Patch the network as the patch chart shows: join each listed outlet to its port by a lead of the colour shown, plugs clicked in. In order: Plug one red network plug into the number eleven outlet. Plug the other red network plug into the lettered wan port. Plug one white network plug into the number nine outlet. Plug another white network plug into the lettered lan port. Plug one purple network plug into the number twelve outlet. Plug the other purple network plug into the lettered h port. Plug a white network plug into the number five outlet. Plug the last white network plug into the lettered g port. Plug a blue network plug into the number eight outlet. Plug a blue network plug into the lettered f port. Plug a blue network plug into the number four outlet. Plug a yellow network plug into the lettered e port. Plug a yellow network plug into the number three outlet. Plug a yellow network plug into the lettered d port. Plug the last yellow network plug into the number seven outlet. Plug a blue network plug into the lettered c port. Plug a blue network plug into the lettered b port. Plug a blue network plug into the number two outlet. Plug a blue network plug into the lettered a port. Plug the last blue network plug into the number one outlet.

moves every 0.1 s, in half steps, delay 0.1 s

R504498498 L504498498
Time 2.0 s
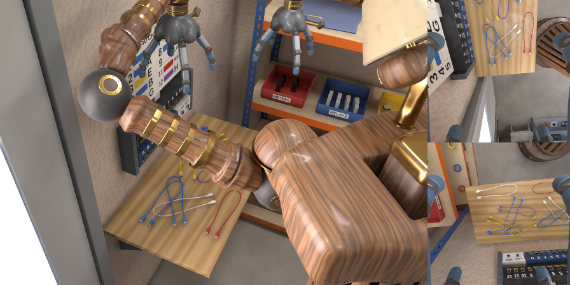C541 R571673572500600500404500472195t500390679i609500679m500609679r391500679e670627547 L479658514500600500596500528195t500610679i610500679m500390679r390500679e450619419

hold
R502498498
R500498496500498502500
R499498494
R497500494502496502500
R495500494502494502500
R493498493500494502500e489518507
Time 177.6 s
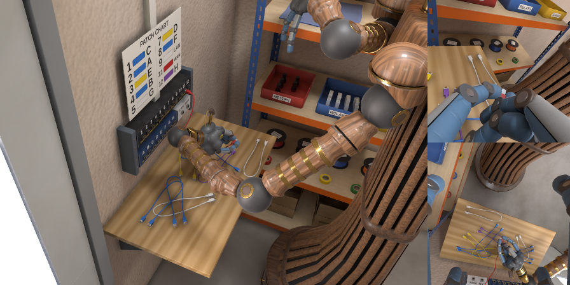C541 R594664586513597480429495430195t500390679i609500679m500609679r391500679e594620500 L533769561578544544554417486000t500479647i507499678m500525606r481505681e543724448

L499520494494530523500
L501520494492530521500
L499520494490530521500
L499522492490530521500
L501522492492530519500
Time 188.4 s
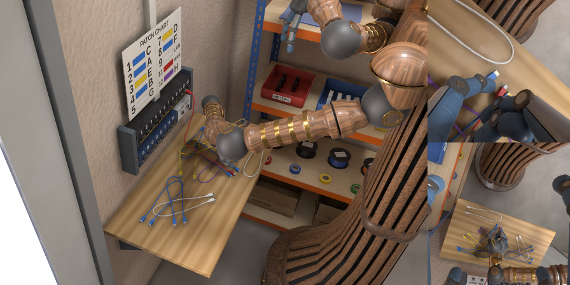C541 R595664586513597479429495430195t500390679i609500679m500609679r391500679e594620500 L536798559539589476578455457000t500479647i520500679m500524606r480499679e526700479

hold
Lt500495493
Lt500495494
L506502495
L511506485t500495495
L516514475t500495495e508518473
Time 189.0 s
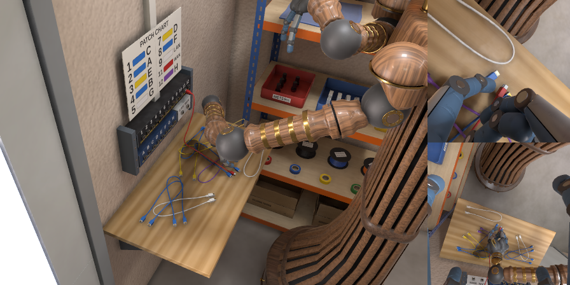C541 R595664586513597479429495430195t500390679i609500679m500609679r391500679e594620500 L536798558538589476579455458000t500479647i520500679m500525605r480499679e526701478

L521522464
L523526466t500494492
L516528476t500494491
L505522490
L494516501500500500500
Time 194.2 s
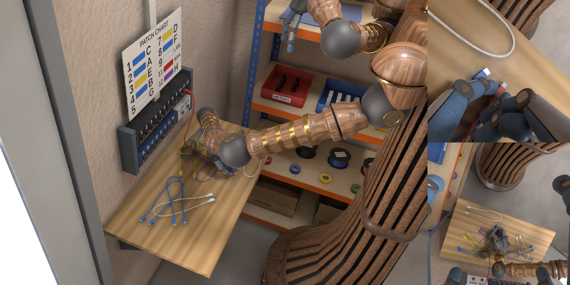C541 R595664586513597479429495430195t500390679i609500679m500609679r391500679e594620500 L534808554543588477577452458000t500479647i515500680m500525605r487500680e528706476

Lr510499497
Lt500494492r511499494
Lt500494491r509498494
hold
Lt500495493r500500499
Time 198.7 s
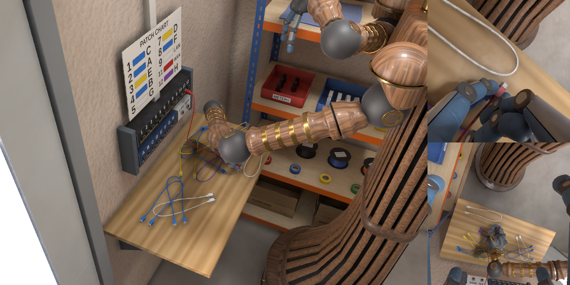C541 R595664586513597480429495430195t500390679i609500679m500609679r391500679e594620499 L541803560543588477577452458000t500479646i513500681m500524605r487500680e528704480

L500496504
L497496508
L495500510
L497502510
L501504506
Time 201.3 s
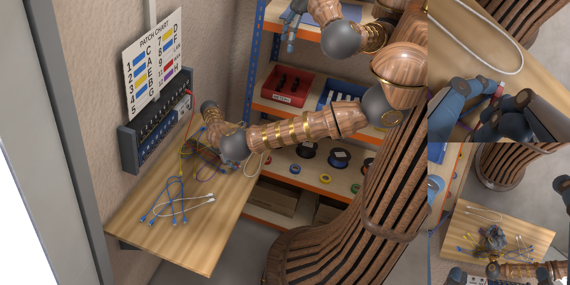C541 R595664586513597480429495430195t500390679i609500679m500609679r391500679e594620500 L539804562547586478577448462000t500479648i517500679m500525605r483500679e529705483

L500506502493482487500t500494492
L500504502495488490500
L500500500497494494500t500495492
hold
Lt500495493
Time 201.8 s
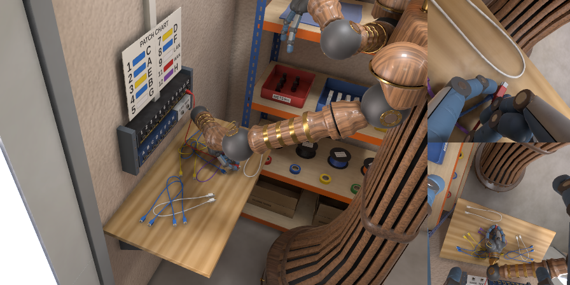C541 R595664586513597480429495430195t500390679i609500679m500609679r391500679e594620499 L538805562559579480574438475000t500479647i517500679m500524605r483500679e531708486

Lt500495494
Lt500495495i492500499r508500499
Lt500495495
Lt500495495i492500498r508500498
Li490500496r510500496
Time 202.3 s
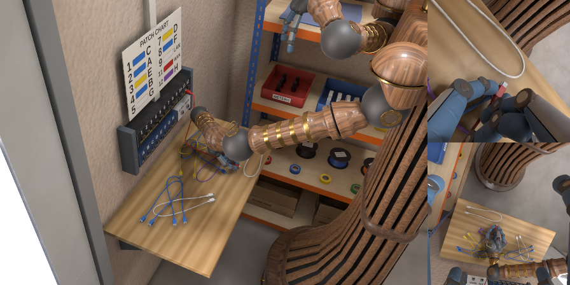C541 R595664586513597479429495430195t500390679i609500679m500609679r391500679e594620499 L538805562559579480574438475000t500479648i514500680m500525605r486500680e531708486

Lt500494492i489499496r512500495
hold
L504500502i486499494r514500493
Li483498491r517500491
hold
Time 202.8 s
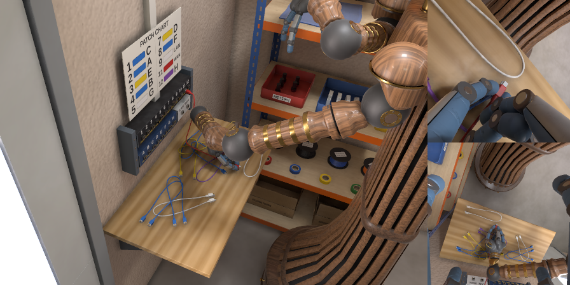C541 R595664586513597479429495430195t500390679i609500679m500609679r391500679e594620500 L538805562559579480574438475000t500479647i513500681m500524605r487500681e531708486

hold
hold
hold
L502496500
L502490500
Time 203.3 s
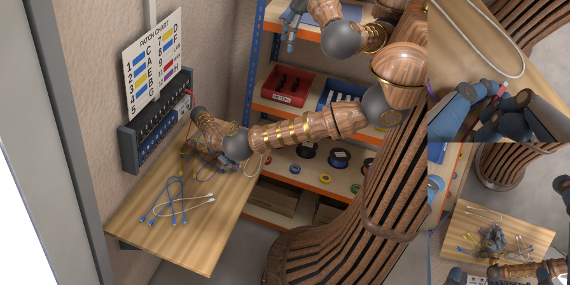C541 R595664586513597479429495430195t500390679i609500679m500609679r391500679e594620500 L539805562559579480574438475000t500479647i513500681m500524605r487500681e531708486

L504480500
L504472500
L504466500e495494492
L504466502
L504474500
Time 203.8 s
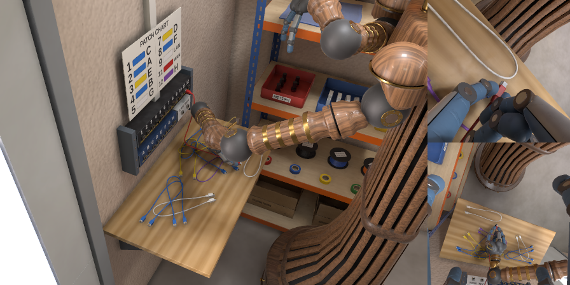C541 R595664586513597479429495430195t500390679i609500679m500609679r391500679e594620500 L539799562558579481575438474000t500479647i513499681m500524605r487499681e530707484

L502480500
L502488502
hold
hold
hold
hold
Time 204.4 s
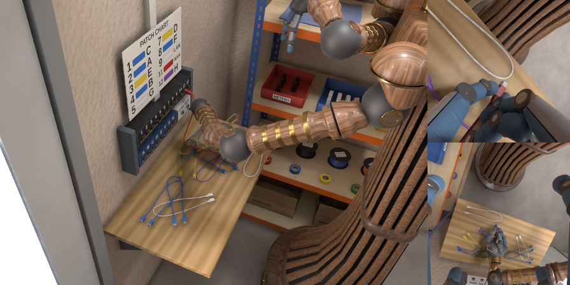C541 R595664586513597479429495430195t500390679i609500679m500609679r391500679e594620499 L539795562559579480574438475000t500479646i513499681m500524605r487499681e529705482

hold
L502490502500498500500
L502482502502496498500
L498476502504492496500
L494474505507486491500
L491474507511480489500
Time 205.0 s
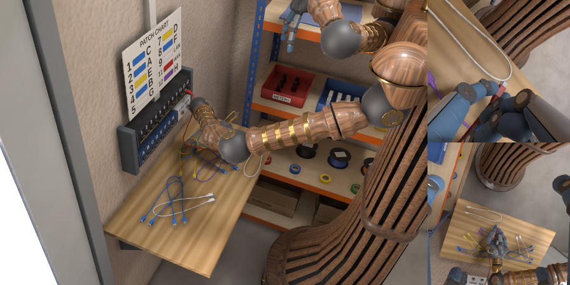C541 R595664586513597479429495430195t500390679i609500679m500609679r391500679e594620499 L538791563561578485574437477000t500479647i513499681m500524605r487499681e528705480

L491474509513476485500
L489476507513474483500
L489480509513470483500
L491482511512470481500
L489482509512470481500
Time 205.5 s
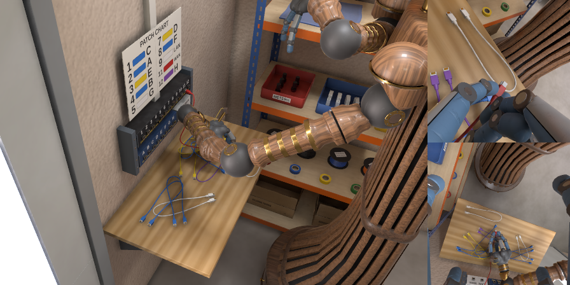C541 R594664586513597479429495430195t500390679i609500679m500609679r391500679e594620500 L535785566573568511569428487000t500479646i513499681m500524605r487499681e530709470

L491482509512470481500
L491482509512470481500
L493484511510470479500
L493484511508470479500
L491482511508472479500
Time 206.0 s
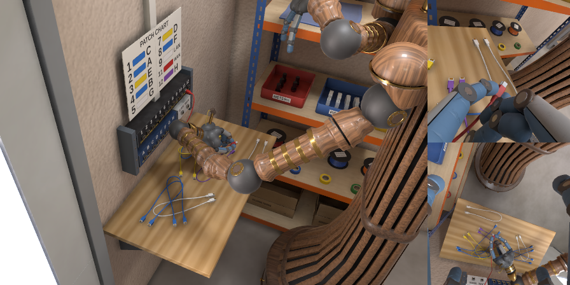C541 R595664586513597479429495430195t500390679i609500679m500609679r391500679e594620500 L532780569577550539556417497000t500479647i513499681m500524605r487499681e536718460

L493484509508472479500
L493484509508470477500
L495482510508470477500
L495484510506472477500
L493484511506472477500
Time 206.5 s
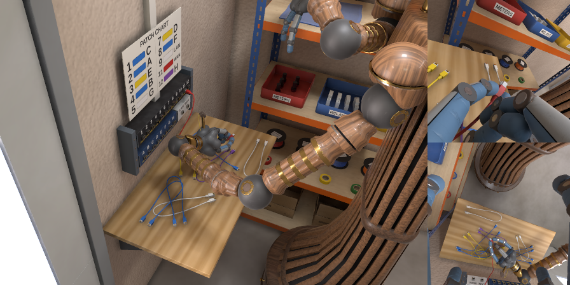C541 R595664586513597479429495430195t500390679i609500679m500609679r391500679e594620500 L529775573572531563537407503000t500479646i513499681m500524605r487499681e545727453

L495484510506472475500
L497484510506472475500
L495484512506472475500
L495484512504472476500
L497482510504474474500
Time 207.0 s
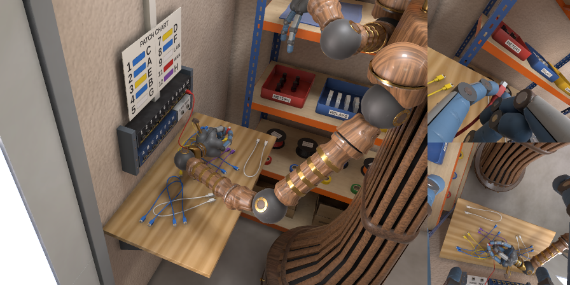C541 R595664586513597479429495430195t500390679i609500679m500609679r391500679e594620500 L526770576557512581513401506000t500479647i513499681m500524605r487499681e556737448

L497484510506474473500
L495484512506474473500
L497482512504476474500
L497484512504476472500
L497484512504476472500
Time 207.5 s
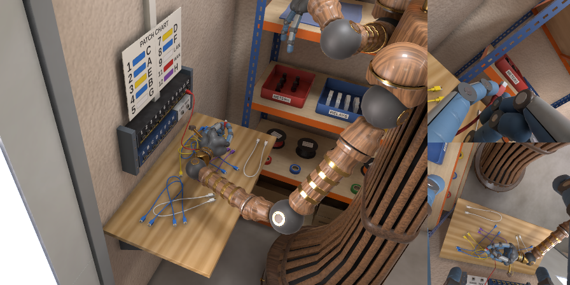C541 R595664586513597479429495430195t500390679i609500679m500609679r391500679e594620500 L523765580537497593486401502000t500479646i513499681m500524605r487499681e571746445

L497482514504476472500
L497482514504476472500
L497482512504476472500
L497482512504478472500
L497482514504480472500
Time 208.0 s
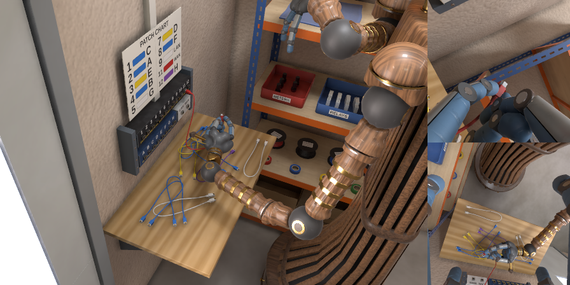C541 R595664586513597479429495430195t500390679i609500679m500609679r391500679e594620500 L521760583515487598462408494000t500479647i513499681m500524605r487499681e588754446

L497482514503480470500
L497480514503480470500
L497480514505480469500
L497484514505480469500
L495488514503480468500
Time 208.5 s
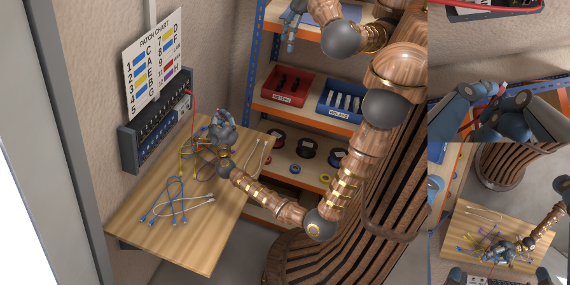C541 R595664586513597479429495430195t500390679i609500679m500609679r391500679e594620500 L518755587489482598437425479000t500479646i513499681m500524605r487499681e602758448

L491494513503482468500
L489498511505482469500
L487502511505482469500
L485504511505484467500
L485504511505484467500
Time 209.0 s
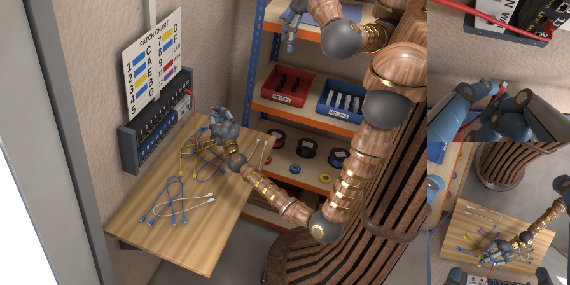C541 R595664586513597480429495430195t500390679i609500679m500609679r391500679e594620500 L513754590467485593422449464000t500479647i513499681m500524605r487499681e606759447

L485504511505484467500
L485504511505486465500
L485506511505486465500
L483504512505486467500
L483504512505488467500
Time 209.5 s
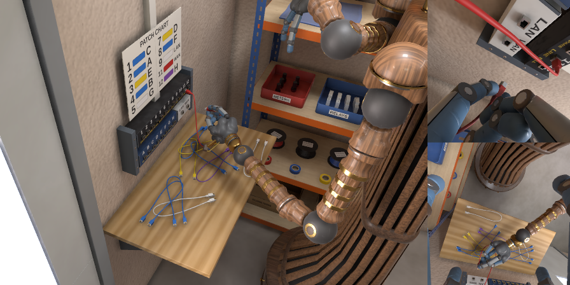C541 R595664586513597480429495430195t500390679i609500679m500609679r391500679e594620500 L508757593451493587416478451000t500479646i513499681m500524605r487499681e600757445

L481504512505488471500
L477504514504490476500
L471502517502492482500
L467502517503494488500
L469502515
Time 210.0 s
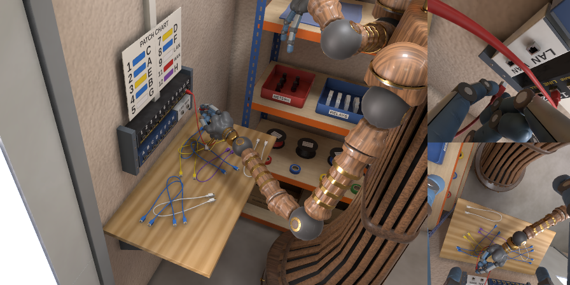C541 R595664586513597480429495430195t500390679i609500679m500609679r391500679e594620500 L500758596443502582418500443000t500479647i513499681m500524605r487499681e588754445

L473502512
L479500510
L487500507
L494500505
hold
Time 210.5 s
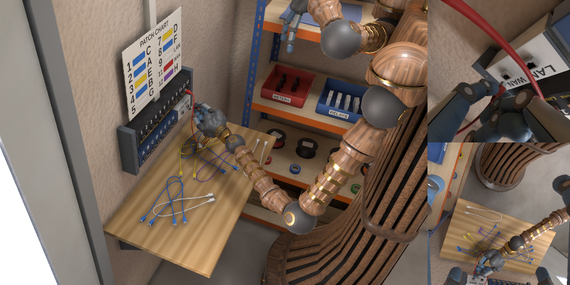C541 R595664586513597480429495430195t500390679i609500679m500609679r391500679e594620500 L493759599442502582418502442000t500479646i513499681m500524605r487499681e584753450

hold
hold
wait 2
L500498500498504502500
L496498500498508502500
L494498501498510502500
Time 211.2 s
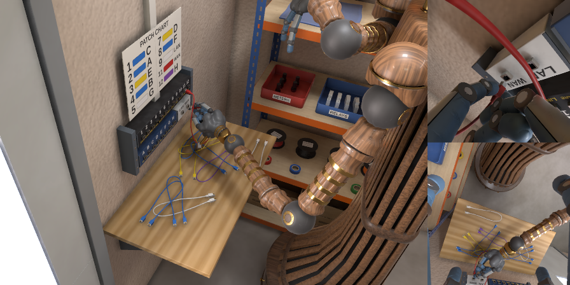C541 R595664586513597479429495430195t500390679i609500679m500609679r391500679e594620500 L492759599444502583417501444000t500479647i513499681m500525605r487499681e583753450

L492498501498512504500
L494500501498510504500
L498500502
L500498502500502500500
hold
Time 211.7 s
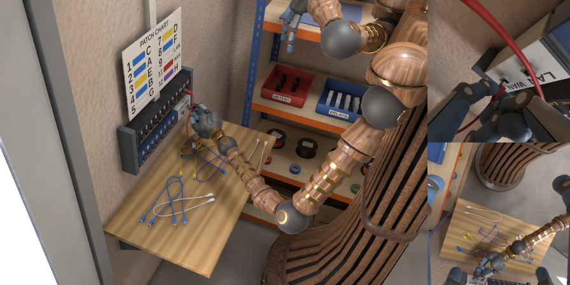C541 R594664586513597480429495430195t500390679i609500679m500609679r391500679e594620500 L491759599450502587413498450000t500479646i513499681m500524605r487499681e576749448

hold
hold
hold
L504496502496502502500
L504496502490504503500
L502496500488504503500
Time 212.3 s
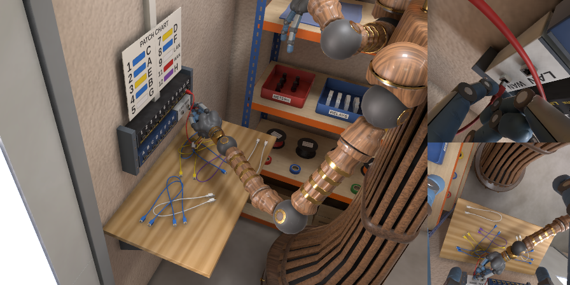C541 R595664586513597479429495430195t500390679i609500679m500609679r391500679e594620500 L491759599451503587413497451000t500479647i513499681m500524605r487499681e575748447

L502496500490504503500
hold
hold
L504498502498500500500
hold
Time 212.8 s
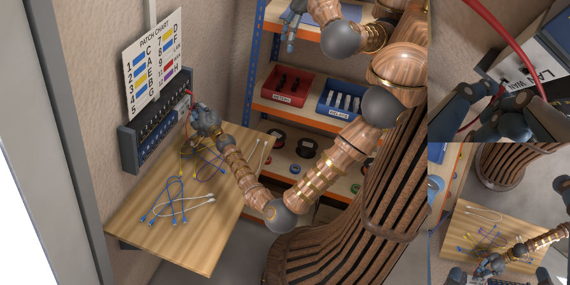C541 R595664586513597480429495430195t500390679i609500679m500609679r391500679e594620500 L491759599453508588412493453000t500479647i513499681m500524605r487499681e566742443

L502496502500498496500
L502494502497492486500
L502494502496490482500
L500496502497496484500
L500496504497500488500
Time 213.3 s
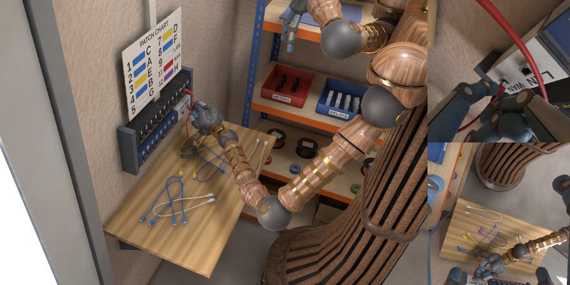C541 R594664586513597480429495430195t500390679i609500679m500609679r391500679e594620500 L490759599450514585414501449000t500479647i513499681m500524605r487499681e560737441

hold
hold
L502496502
hold
L502496502500500502500
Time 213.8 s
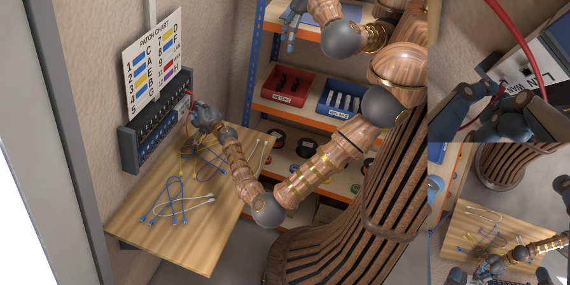C541 R595664586513597480429495430195t500390679i609500679m500609679r391500679e594620500 L490758600450517585414503449000t500479647i513499681m500524605r487499681e555733441

L502498504501500506500
L505500506501500508500
L502502504503506510500
L500502500503514512500
L496502496503520512500
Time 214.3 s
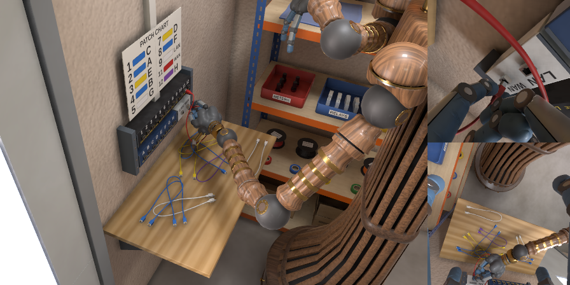C541 R595664586513597480429495430195t500390679i609500679m500609679r391500679e594620500 L490758600451513586413499451000t500479647i513499681m500525605r487500681e558736442

L494502497503520510500
L496502496503516506500
L496500498500512504500
L496500500500510502500
L496500502500508502500
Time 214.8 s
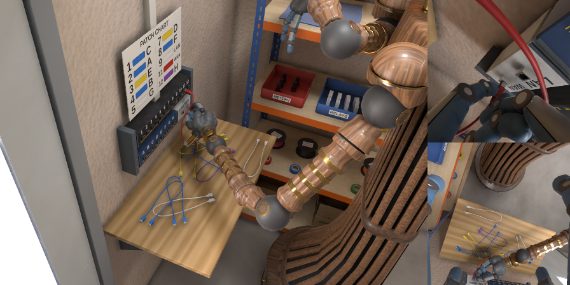C541 R595664586513597480429495430195t500390679i609500679m500609679r391500679e594620500 L489759599465508593406493466000t500479647i513498681m500524605r487499681e558736441

L494500503500506500500
L492498503500504500500
L492498503
hold
hold
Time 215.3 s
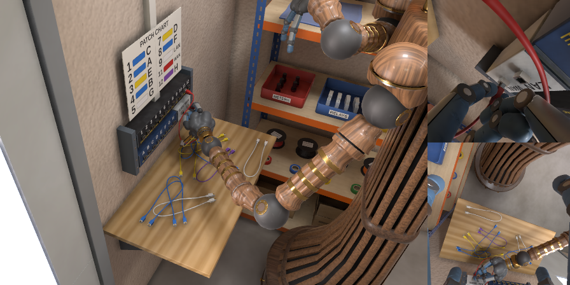C541 R595664586513597480429495430195t500390679i609500679m500609679r391500679e594620500 L488759599469508595405493470000t500479647i513496681m500525605r487497681e557735441

hold
hold
L494498505
L492498505
L490498505
L489500507
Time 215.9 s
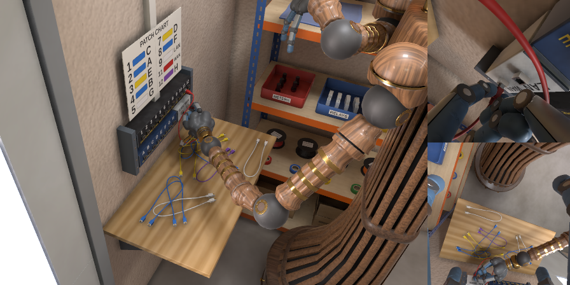C541 R595664586513597480429495430195t500390679i609500679m500609679r391500679e594620500 L488759599469508595405493470000t500479647i513495681m500524605r487496681e556735441

hold
L497500506
L500500504t500495496i494511496r507509495
L504500504t500495495i493512496r509512495
Lt500495492i492512495r511512493
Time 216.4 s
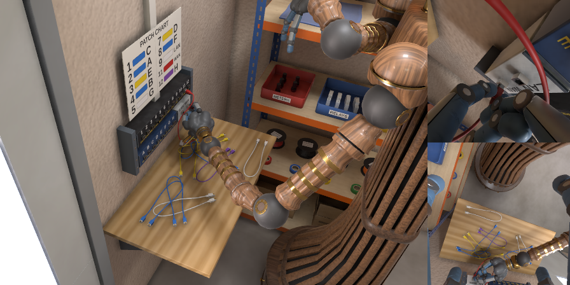C541 R595664586513597480429495430195t500390679i609500679m500609679r391500679e594620500 L488759599470508595405493470000t500479648i513497680m500524605r486498680e556735441

Li489510493r516509491
Li486507492r517505491
Li484504490r516500490
hold
hold
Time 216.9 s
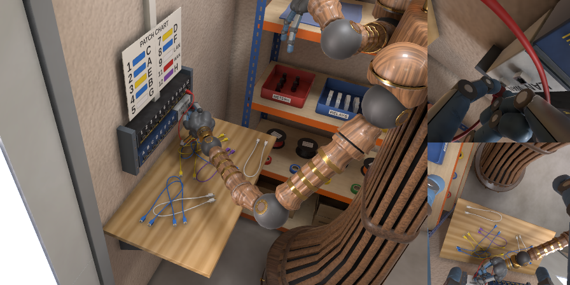C541 R595664586513597480429495430195t500390679i609500679m500609679r391500679e594620500 L488759599469508595405493470000t500479646i513504680m500525605r487504680e556735441

hold
hold
hold
hold
hold
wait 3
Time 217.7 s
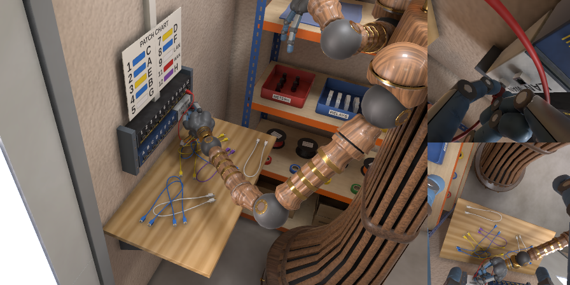C541 R595664586513597480429495430195t500390679i609500679m500609679r391500679e594620500 L488759599469508595405493470000t500479645i513503680m500525605r487504679e556735441

hold
L500498502
L500498504
L501498506
L499498506
L499498506
Lt500495496i493496497r507494497
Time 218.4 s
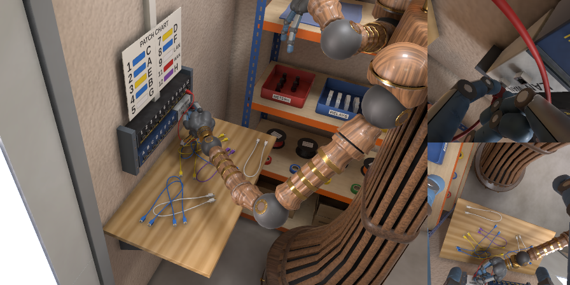C541 R595664586513597480429495430195t500390679i609500679m500609679r391500679e594620500 L488759600469508595405493470000t500479646i513503680m500525605r487504679e556735442

Lt500494493i489493494r512491495
Li486492493r512489495
Li485495492r513491494
Li485499491r515495491
Lt500495494i484504491r517500491
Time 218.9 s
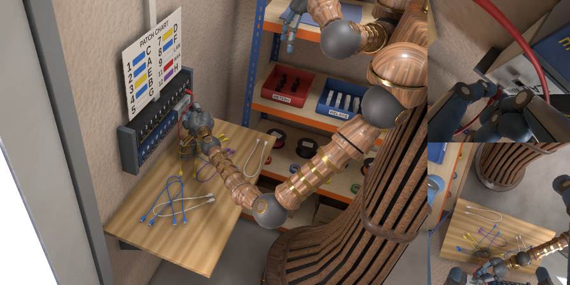C541 R594664586513597480429495430195t500390679i609500679m500609679r391500679e594620500 L487759599469508595405493469000t500479646i513495680m500524605r487495680e556735442

hold
hold
hold
L503498506
L501498508
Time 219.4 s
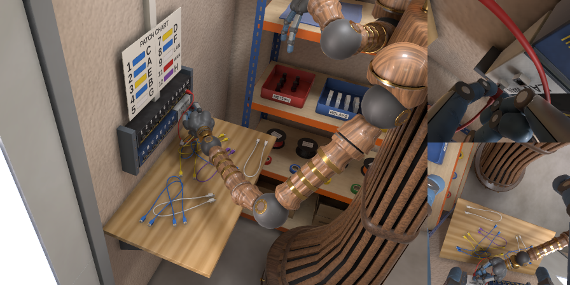C541 R595664586513597480429495430195t500390679i609500679m500609679r391500679e594620500 L487759600469508595405493469000t500479646i514497680m500524605r488497680e556735442

L501498508
L499498508
L499498510
L499498510
hold
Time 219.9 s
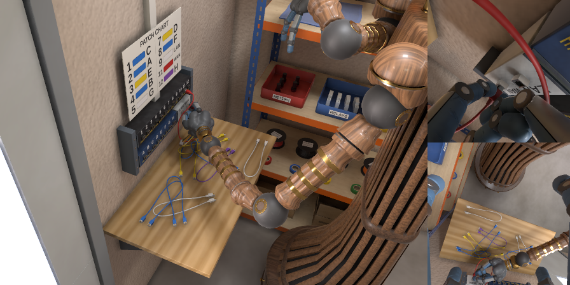C541 R595664586513597480429495430195t500390679i609500679m500609679r391500679e594620500 L487759600469508595405493469000t500479646i514496680m500524605r488496680e556735442

hold
L499498510
hold
L497498508t500495496i491507496r505506496
Li486511493r506511496
L495498508t500494492i483512490r507512495
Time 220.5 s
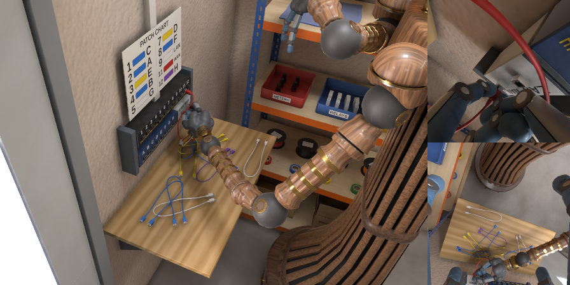C541 R595664586513597480429495430195t500390679i609500679m500609679r391500679e594620500 L487759600469508595405493470000t500479647i514495680m500524605r488495680e556735442

Li483512490r512512492
Li484508490r516506490
L496496502t500495493i484505490r516502491
hold
hold
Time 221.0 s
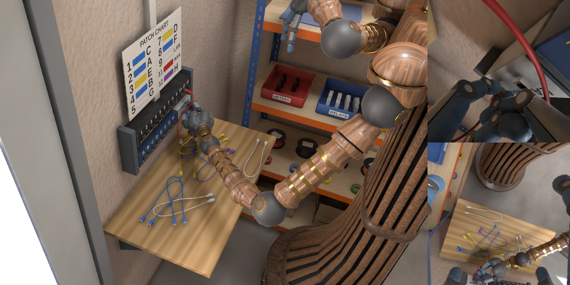C541 R595664586513597479429495430195t500390679i609500679m500609679r391500679e594620500 L487759601470508595405493470000t500479646i512503679m500524605r487505679e555735443

hold
L498496500
hold
L500498500
L502498500
hold
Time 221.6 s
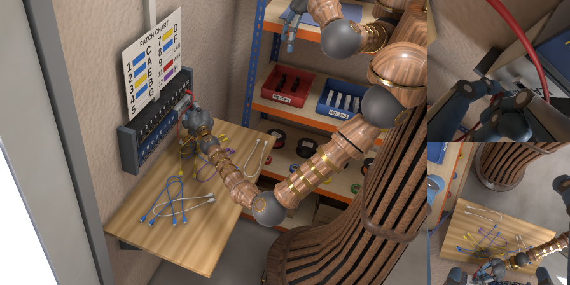C541 R595664586513597479429495430195t500390679i609500679m500609679r391500679e594620500 L487759601469508595405493470000t500479646i512503679m500524605r487505680e556735443

hold
hold
L498498500
hold
L496498500
L494498503
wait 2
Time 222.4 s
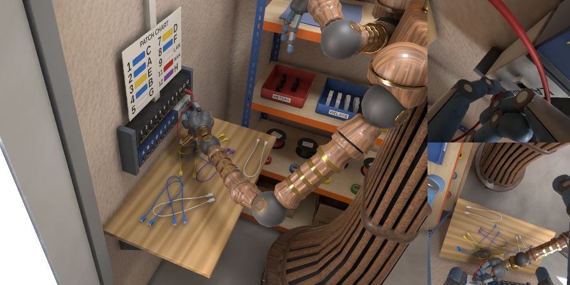C541 R595664586513597480429495430195t500390679i609500679m500609679r391500679e594620500 L487759601470508595405493470000t500479646i512504679m500525605r487505680e556735443

hold
hold
Lt500495493i503500500r496500500
Li506500500r494500500
Lt500495494i508500501r492500501
Li507501501r494501501
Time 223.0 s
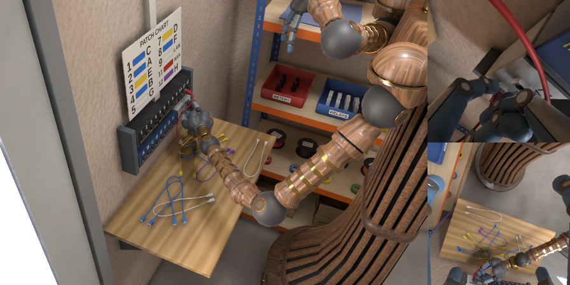C541 R595664586513597480429495430195t500390679i609500679m500609679r391500679e594620500 L486759601469508595405493470000t500479645i516503679m500525605r483504679e556735443

L504496502t500495495i501501501r499501501
Lt500495496i497500500r503502501
Li495500499r508502499
Lt500495496r508502499
Lr508502498
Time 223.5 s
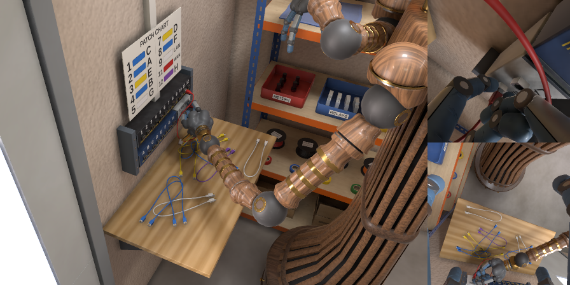C541 R595664586513597480429495430195t500390679i609500679m500609679r391500679e594620500 L486759601469508595405493469000t500479648i517503680m500524605r485505680e556735443

Lt500494491i496500499r504502498
Lt500495492i494500499r501501498
Lt500495492i492500498r495501500
Lt500495493i492500498r492501501
Li493501496r492500500
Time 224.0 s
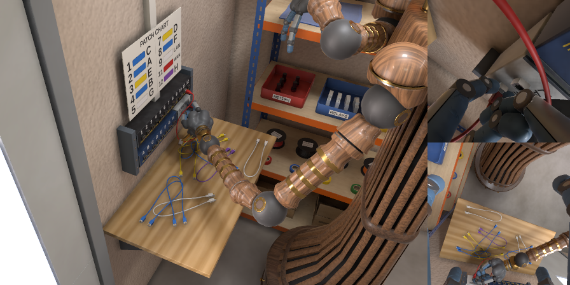C541 R595664586513597479429495430195t500390679i609500679m500609679r391500679e594620500 L486759601469508595405493469000t500479646i514503680m500524605r485505679e556735443

Lt500495494i497501497r492500500
Lt500495495i502501499r493500501
Li504501500r499500501
Lt500495496i505501501r504500501
Li505501501r508501499
